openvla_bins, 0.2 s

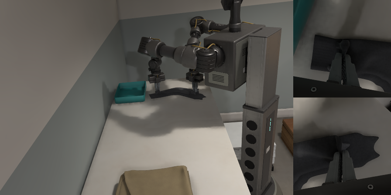R 332 -52 1921, 11 89 43, 71 23 -67, 4. L 79 -55 1997, 10 86 50, 97 -20 15, 5. Base. Camera 867, -11 -89 -43

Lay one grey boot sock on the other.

128 133 126 128 128 128 13 129 133 127 126 128 128 15 128 128 128
